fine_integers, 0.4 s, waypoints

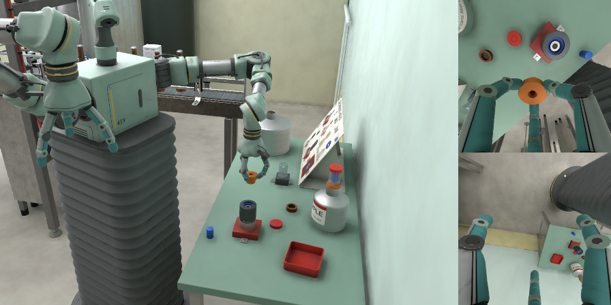R 344 -393 1282, 0 0 -100, 0 100 0, 142, tips 0 -82 147, 71 41 147, -71 41 147. L 445 210 945, 0 0 -100, 0 -100 0, 39, tips 0 24 145, 24 -16 145, -25 -15 146. Base. Camera 1044 -887 1680, -47 75 -46, 84 54 1
34398,-39252,128185,4,-31398,-37,14210,0,-8182,14668,7069,4080,14674,-7069,4080,14675,44537,21028,94452,31389,17,52,3915,0,2373,14506,2445,-1629,14545,-2527,-1544,14579,0,0,0

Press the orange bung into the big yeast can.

34378,-39191,128208,4,-31409,-16,14210,0,-8180,14669,7068,4079,14675,-7068,4079,14675,38713,36705,96360,31383,25,18,2418,0,-1125,12308,-1896,1038,10948,1958,1070,10845,-10,10,1
